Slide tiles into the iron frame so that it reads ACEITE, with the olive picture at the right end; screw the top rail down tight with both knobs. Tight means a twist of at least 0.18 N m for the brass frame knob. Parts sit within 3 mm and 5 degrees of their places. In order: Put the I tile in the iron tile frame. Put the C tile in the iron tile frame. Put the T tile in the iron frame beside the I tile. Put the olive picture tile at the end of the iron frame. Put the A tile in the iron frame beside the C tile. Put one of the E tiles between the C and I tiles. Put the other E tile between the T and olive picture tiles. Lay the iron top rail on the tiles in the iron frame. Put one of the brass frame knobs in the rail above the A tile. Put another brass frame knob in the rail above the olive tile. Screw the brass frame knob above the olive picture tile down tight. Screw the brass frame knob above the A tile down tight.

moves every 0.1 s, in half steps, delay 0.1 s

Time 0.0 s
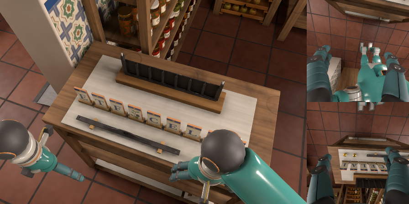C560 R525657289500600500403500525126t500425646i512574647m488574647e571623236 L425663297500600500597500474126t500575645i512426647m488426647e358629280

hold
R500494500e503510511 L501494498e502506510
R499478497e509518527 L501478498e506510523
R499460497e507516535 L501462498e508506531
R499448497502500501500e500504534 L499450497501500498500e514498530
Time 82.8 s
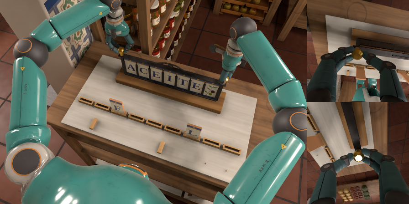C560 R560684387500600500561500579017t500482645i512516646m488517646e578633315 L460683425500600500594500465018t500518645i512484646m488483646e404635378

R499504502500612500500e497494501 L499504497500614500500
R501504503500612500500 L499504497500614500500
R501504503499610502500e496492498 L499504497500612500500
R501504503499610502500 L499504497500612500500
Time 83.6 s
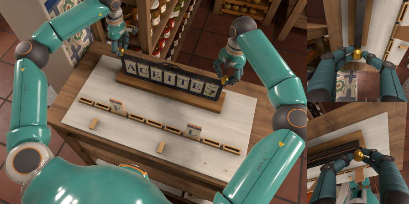C560 R560684388500600500568500427017t500482645i512516646m488517646e576629316 L459683425500600500449500414018t500518644i512484646m488482646e403638378

R502504501500524500500
hold
hold
R500506500500496500500t500518492i500486494m500484494 Lt500483493i500514494m500516494
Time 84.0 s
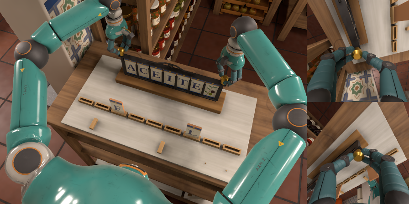C560 R560684388500600500552500415017t500482645i512516646m488517646e576629316 L459683425500600500433500426018t500518644i512484646m488482646e403637378

R500506500500492500500t500506498i500495499m500494499 L499504497499494502500t500494498i500505498m500505498
R500504500500480500500t500499500i500501500m500501500 L501504498499480502500t500501500i500499500m500499500
R500504500500460500500t500498500i500502500m500502500 L500504500498460499500t500502500i500498500m500498500
R500506500500430500500t500497500i500503500m500503500 L502504501498430499500t500504500i500497500m500498500
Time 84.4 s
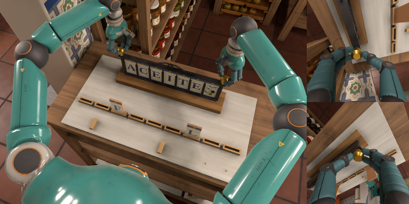C560 R560684388500600500558500418019t500481645i512517646m488518646e576629316 L459683425500600500438500422020t500518645i512482646m488481646e403637378

R498504499500404500500t500496500i500504500m500504500e503504499 L499504502500404500500t500504500i500497500m500498500
R498500499500392500500t500496500i500506500m500505500 L499500502500394500500i500497500m500498500
R498498499500390500500i500504500m500503500 L499498502500392500500t500501500m500499500
R499502497500390500500i500503500 L502502501500392500500t500501500i500498500m500499500
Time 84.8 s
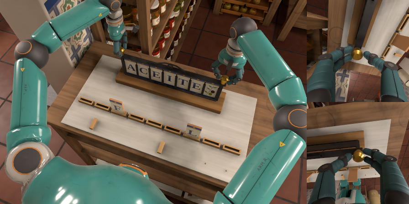C560 R560685388500600500598500478029t500476645i512522646m488523646e577631316 L459683425500600500506500400027t500523645i512479646m488478646e403637378

R501502498500390500500e504504497 L502500501500390500500t500501500i500498500m500499500
R503500499500392500500 L500500500500390500500t500502500
R501498498501392498500 L499500502500392500500e501490498
R500502500500390500500 L499502502500392500500m500499500
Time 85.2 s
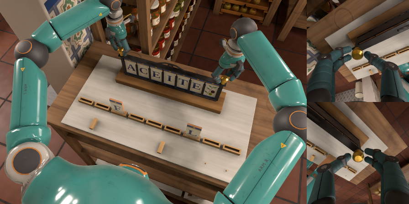C560 R560685387500600500583500555031t500475645i512524646m488524646e578633315 L459683425500600500576500435030t500524645i512477646m488477646e403636378

R502502501500390500500e501508503 L500500500500390500500
R502500501500390500500 L500500500501390498500
R500500500500392500500 L500500500500392500500
R500502500500392500500e500502500 L500502500500392500500
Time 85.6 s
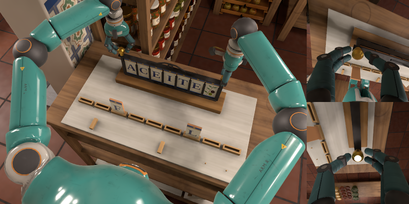C560 R560685387500600500527500596031t500475645i512524646m488524646e578634316 L459683425500600500600500500031t500525645i512477646m488476646e403634378

R500500500501390498500 L502500501500392500500
R500500500501390498500 L499500502500390500500
R500502500498392499500 L500500500500392500500
R500502500498392499500e499504502 L500500500500392500500e500490496
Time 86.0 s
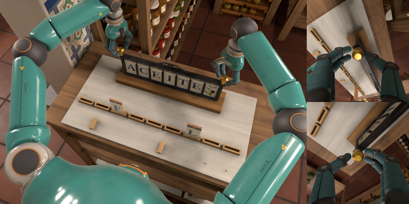C560 R560685387500600500448500586031t500475645i512524646m488524646e578635316 L459684425500600500569500573031t500525645i512477646m488476646e403634378

R500500500500390500500 L500500500500392500500
R500500500500390500500 L498500499501390498500
R500500500500390500500 L500500500500392500500
R499500502500390500500e498502504 L499500502500392500500
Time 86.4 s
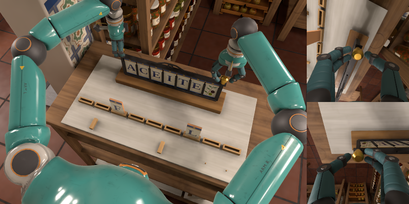C560 R560685387500600500402500522031t500475645i512524646m488524646e578637316 L459684425500600500496500600031t500525645i512477646m488476646e403632377

R500502500500390500500 L500500500500392500500
R500500500501392498500 L498500499500390500500e500486496
R500500500501392498500 L500500500501390498500
R500500500500390500500e499500502 L500500500501392498500
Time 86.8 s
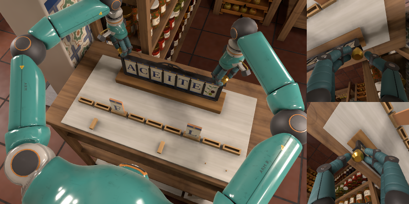C560 R560685387500600500417500445031t500475645i512524646m488524646e578638316 L459684425499600500425499566031t500525645i512477646m488476646e404630377

R500502500500390500500 L500502500498392499500
R499498502500392500500 L500500500498392499500
R500500500500398500500 L501500498500398500500
R500500500500434500500 L500500500500436500500
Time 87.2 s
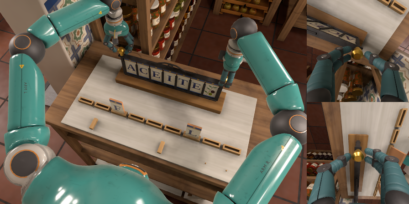C560 R560685388500600500492500400031t500475645i512524646m488524646e578639317 L459684425500600499402500482031t500525645i512477646m488476646e404628376

L500500500500476500500
hold
hold
Rt500504500i500496500m500496500 L500500500500502500500t500497501i500503501m500504501
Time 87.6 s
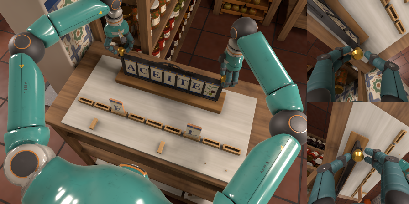C560 R560685388500600500511500401031t500475645i512524646m488524646e578639317 L459684425500600500407500463031t500525645i512477646m488476646e404628376

R500500500500502500500t500505500 L500498500500504500500i500504501
R500500500500504500500i500496500m500495500e500490496 Lt500496500m500505500
R500498500t500505500i500495500m500495500e499492497 L499498502500502500500t500495500i500505500m500506500
R500498500500502500500t500499500m500495500 L500500500500504500500t500495500i500506500m500506500
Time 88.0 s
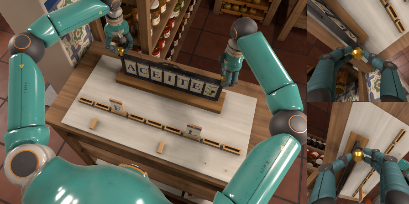C560 R560685388500600500510500400024t500479645i512521646m488520646e578638317 L459683425500600500406500465026t500522646i512480647m488479647e404628376

R501500498500506500500i500495500m500495500 L500502500500506500500t500500501i500506500m500506500
R501500498500516500500t500502500i500499500m500499500 L500500500500516500500t500496499i500504499m500504499
R500500500500532500500t500513496i500494498m500494498 L500500500500532500500t500486494i500511495m500510495
R499500502500564500500t500523491i500489495m500487494 L498502499500564500500t500476489i500517492m500517492
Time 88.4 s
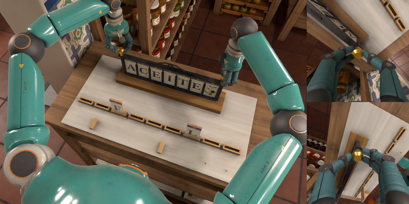C560 R560684387500600500501500400022t500478646i512517647m488517647e578638316 L459683425500600500403500474021t500521646i512482648m488483647e404628376

R500500500500592500500t500528487i500483493m500481492 L498500499500592500500i500518492
R501500498500606500500t500520491i500487495m500485494e501492498 L500500500500606500500i500517493m500516494
R499498497500608500500t500517493i500489496m500487495 L500500500500608500500t500478490i500518493m500517493
R499498497500610500500 L500500500500608500500t500477489i500519492m500518493
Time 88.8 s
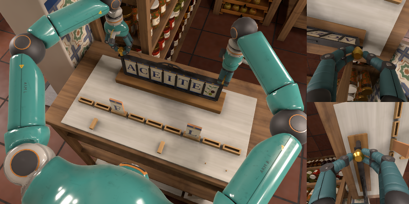C560 R560685388500600500446500416018t500481645i512516646m488517646e578638316 L459683425500600500405500531018t500518645i512483647m488484646e404630377

R498498499500610500500t500519492i500488495m500486494 L500500500502608501500t500476488i500520492m500519492
R498498499500610500500t500518493i500489496m500487495e499492497 L498500499502610501500e500500500
R498498499500608500500 L498500499500610500500
R498498499500610500500 L498500499499610502500
